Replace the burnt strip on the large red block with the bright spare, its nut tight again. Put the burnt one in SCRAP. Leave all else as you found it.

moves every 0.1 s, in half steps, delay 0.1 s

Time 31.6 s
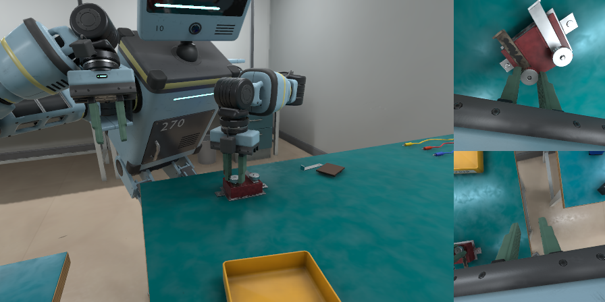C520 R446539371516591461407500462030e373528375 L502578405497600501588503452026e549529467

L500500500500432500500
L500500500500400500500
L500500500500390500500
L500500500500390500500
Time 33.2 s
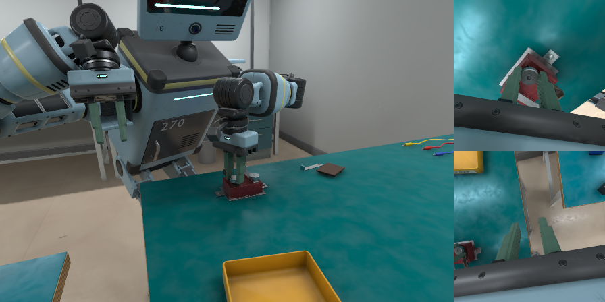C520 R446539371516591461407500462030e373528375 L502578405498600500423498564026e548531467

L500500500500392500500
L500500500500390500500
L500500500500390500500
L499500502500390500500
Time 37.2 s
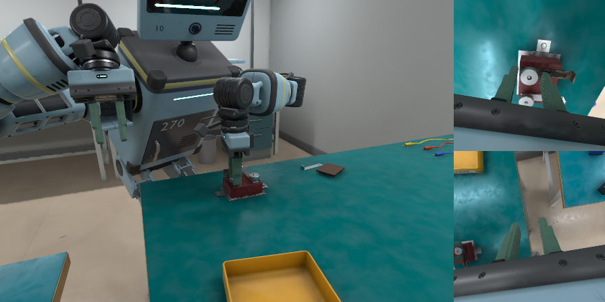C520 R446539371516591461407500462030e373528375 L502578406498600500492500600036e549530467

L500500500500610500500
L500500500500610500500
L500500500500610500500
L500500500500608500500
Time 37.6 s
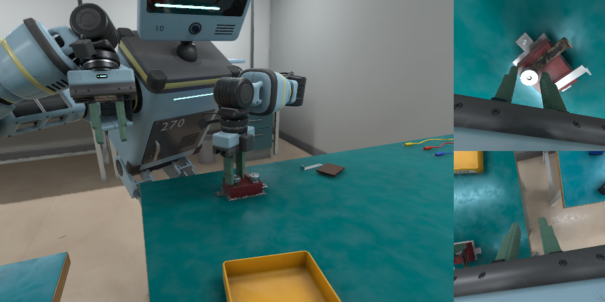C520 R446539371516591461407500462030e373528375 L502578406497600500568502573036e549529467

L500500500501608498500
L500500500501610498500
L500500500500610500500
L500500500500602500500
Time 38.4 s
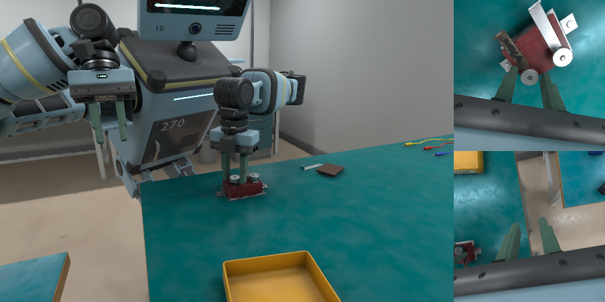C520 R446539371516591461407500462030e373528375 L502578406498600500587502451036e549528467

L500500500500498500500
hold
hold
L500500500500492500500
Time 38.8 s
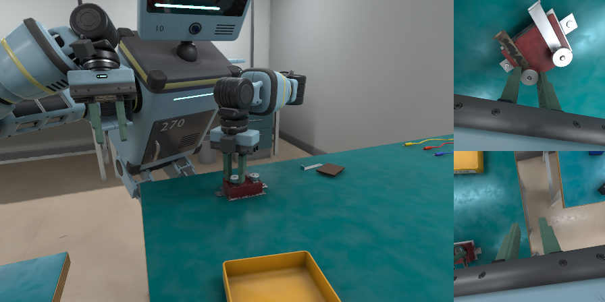C520 R446539371516591461407500462030e373528375 L502578406498600500588502452025e549528467

L500500500500454500500
L500500500500412500500
L500500500500394500500
L500500500500392500500
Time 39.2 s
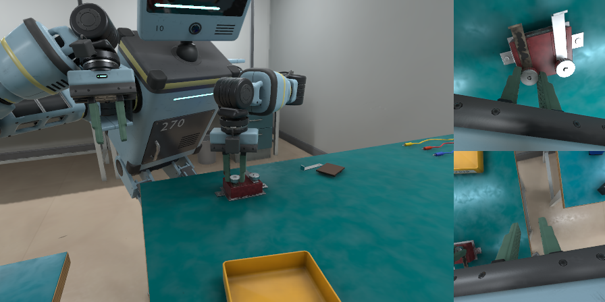C520 R446539371516591461407500462030e373528375 L502578406498600500600502495025e549529467

L500500500500390500500
L500500500500390500500
L500500500500392500500
L500500500499392502500
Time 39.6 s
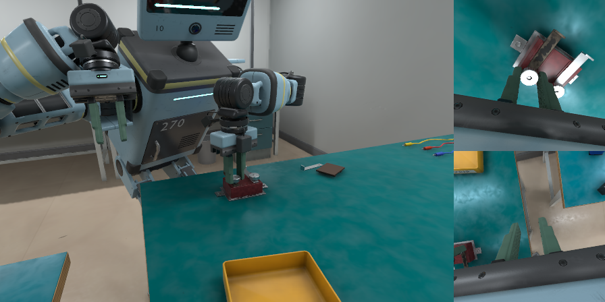C520 R446539371516591461407500462030e373528375 L502578406498600500571501570025e549529467

L500500500499390502500
L500500500500390500500
L500500500500390500500
L500500500500390500500
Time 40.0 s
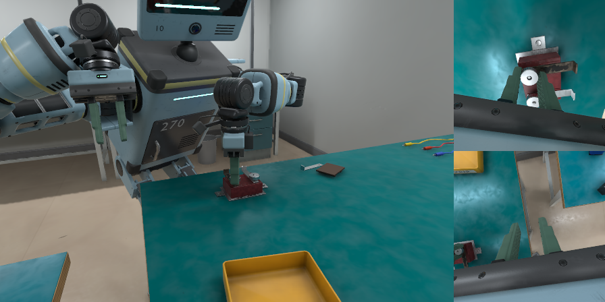C520 R446539371516591461407500462030e373528375 L502578406498600500497500600025e549530467

L500500500500390500500
L500500500500390500500
L500500500500390500500
L499500502500390500500
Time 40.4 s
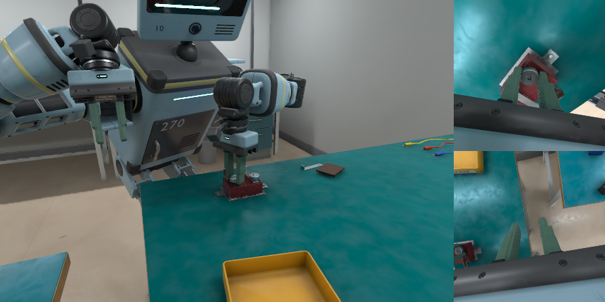C520 R446539371516591461407500462030e373528375 L502578405498600500424498564025e549530467

L499500502500390500500
L500500500500390500500
L500500500500392500500
L500500500500392500500
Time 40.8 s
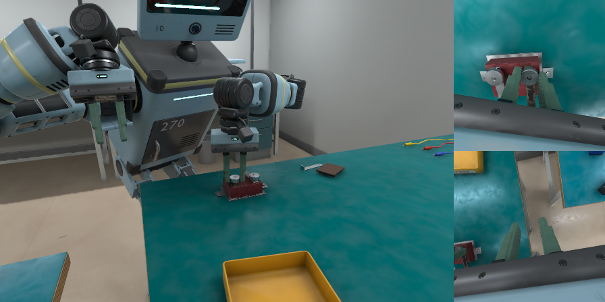C520 R446539371516591461407500462030e373528375 L502578405498600500401498487025e549531467

L499500502500390500500
L499500502500390500500
L499500502500390500500
L499500502500390500500
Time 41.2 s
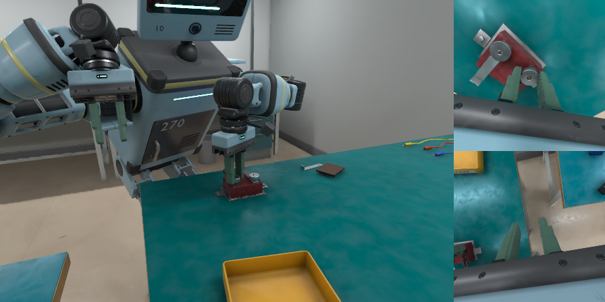C520 R446539371516591461407500462030e373528375 L502578405498600500443499418025e548532467

L500500500501392503500
L500500500501392503500
L500500500500390500500
L499498502501398498500
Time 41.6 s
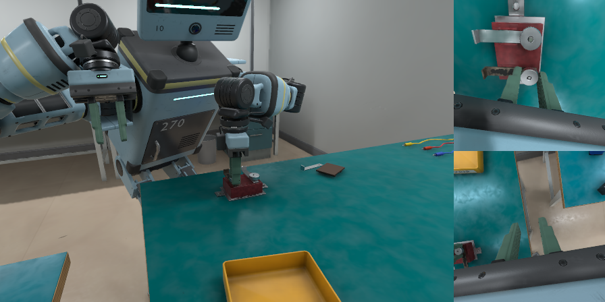C520 R446539371516591461407500462030e373528375 L502578405497600500522501403025e548534467

L499494502500436500500
L500490500
L500492500
L500496500
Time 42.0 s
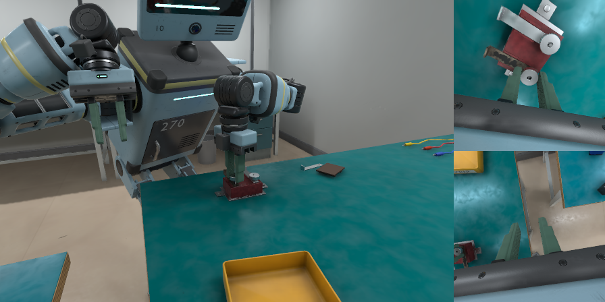C520 R446539371516591461407500462030e373528375 L502577406498600500558501418025e548534467

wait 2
R512504512e511496494 L500488500
R528510526500502500500e531492486 L500476500
R546516543e552488478 L502460501500504500500e501462498
R557520553500502500500e569484474 L507446503500508500500e507434503
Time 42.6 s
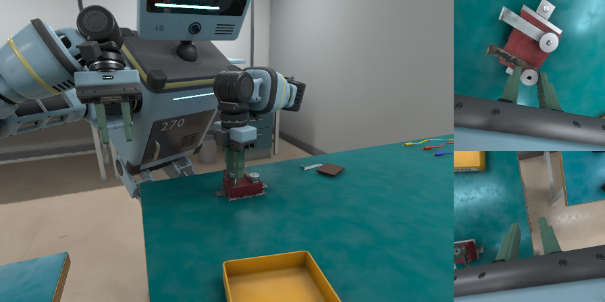C520 R449540374516591461407500463030e376528373 L502574406498600500557501418025e548532467

R565524560e584480475 L532444512499508497500e526432521
R568526564501502498500e593476479 L559452525495502496500
R570524567e594460486 L579470534494494495500
R568524567500502500500e594448492 L588490538494488493500
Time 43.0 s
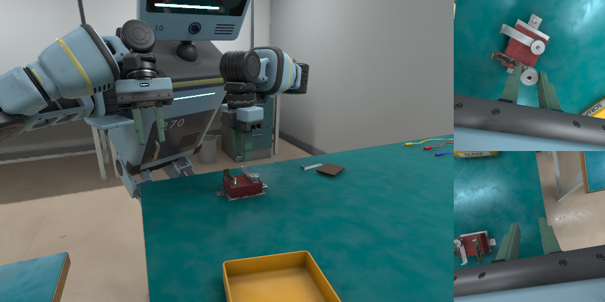C520 R462545386516591461407500464030e394523368 L509563408500600498554499416025e553520471

R568524564498502499500 L593496538494486493500
R568524564501502498500e593438512 L593498538493486492500
R569524565501502498500e586414524 L592498540493488492500
R568522564e595432533 L592496540493488492500
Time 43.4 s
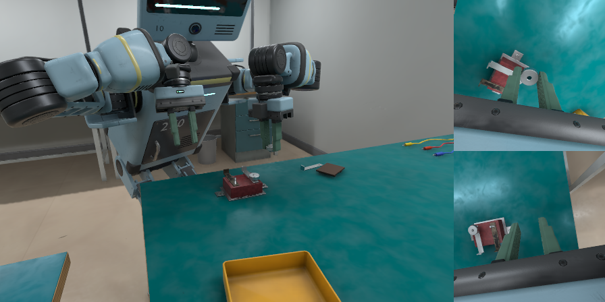C520 R478551401515590460406500465030e416512367 L529561416505600493562492422025e567520484

R568528564501502498500e606474533 L592498540494486493500
R565534560e600498531 L593498538494486493500
R555544554501502498500e585492535 L592498540493486492500
R544552542e567496531 L592498540493486492500
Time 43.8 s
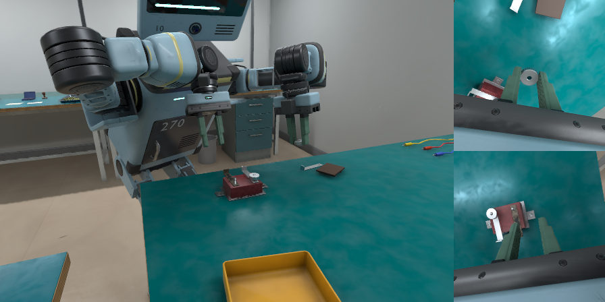C520 R492557415515590460406501467030e438503374 L549561425511599489568484429025e576520499

R526550525e544512518 L592496540492486494500
R509540509500500500500e522516506 L593496538492488494500
R502522501 L590498539490488493500
L592498540490486493500
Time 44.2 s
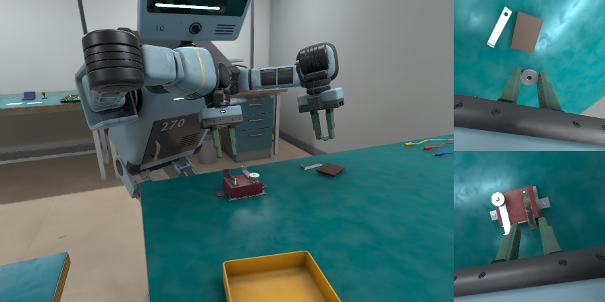C520 R498567421514590459405501468030e449504379 L570560433518597484574476437025e582521514

L592496540492486494500
L590496539492488494500
L586498537492488494500
L580498537491488496500
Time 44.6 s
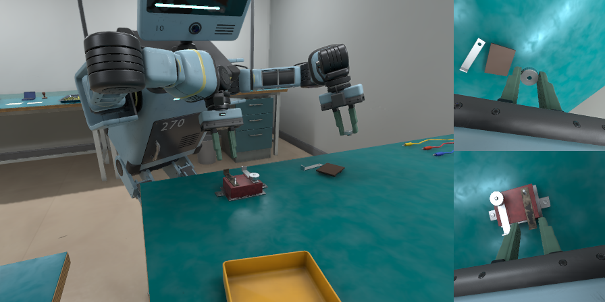C520 R498568421515590459405501468030e449505379 L590560442524595479579469447025e585523528

L563498527493492497500
L544498518495494498500
L522500510
L505500502
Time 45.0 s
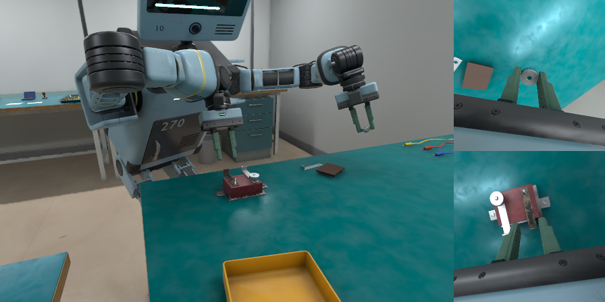C520 R498568421515590459405501468030e449505379 L604560448528593476581464454025e586525536

hold
hold
R499518502502498501500
R498534504501496503500
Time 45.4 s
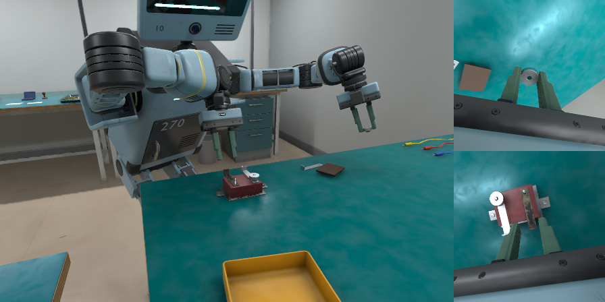C520 R498568421515590460405501468030e449505379 L605560448528593476581463455025e586525536

R497542503
R498540504
R499534502
R500526500
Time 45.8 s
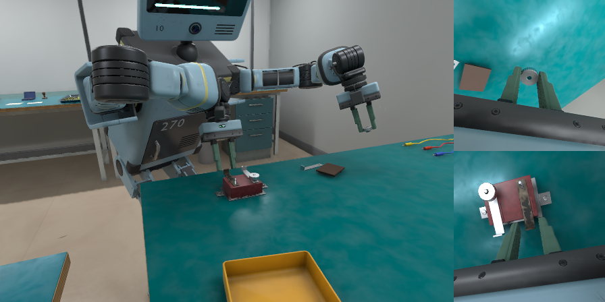C520 R498577422514591460406500466030e451510378 L605560448528593476581464455025e586525536

R498514499
hold
R500500500
R500500500500498500477
hold
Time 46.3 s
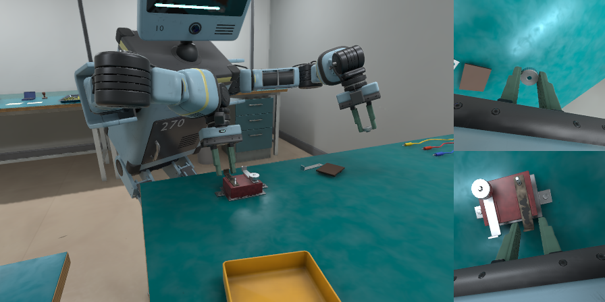C520 R498580422514591460406500466030e452512378 L605560448528593476581464455025e586525536

hold
hold
hold
hold
R500486500
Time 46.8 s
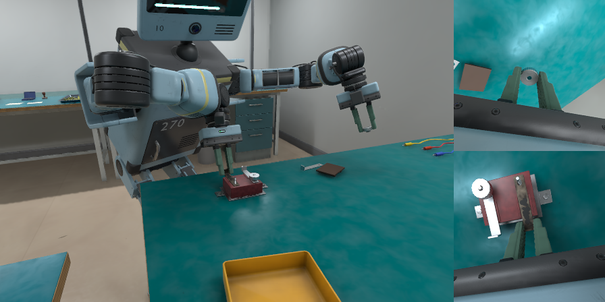C520 R498580422515591460406500465015e452512378 L605560448528593476581464455025e586525536

R500474500
R500464500
R501458498e490472502
R505448480502496501500e471466496
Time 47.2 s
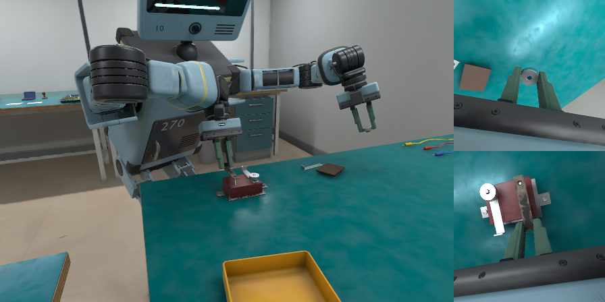C520 R498574421515591460406500465015e450510378 L605560448528593476581464455025e586525536

R506446459503490503500
R510464430503484503500
R514486407502478501500
R516498397504476502500
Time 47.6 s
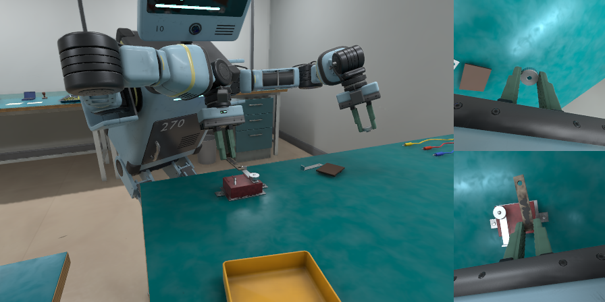C520 R500565410516592463410499457015e440505375 L605560448528593476581463455025e586525536

R514500397503474503500e426518475
R514500397501474503500e433512483
R515500399502474501500
R515500399502474501500
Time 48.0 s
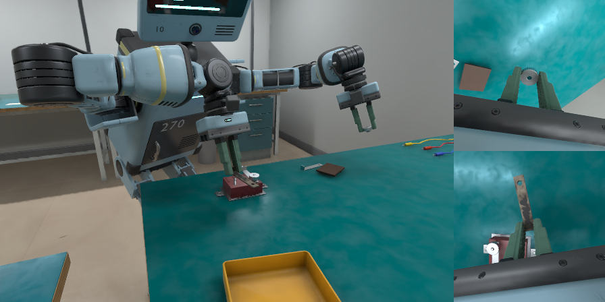C520 R503565387521593469420499440015e424509369 L605560448528593476581464455025e586525536

R516498397500474500500
R515500399500474500500
R515500399500474500500e484508497
R514500398501474498500
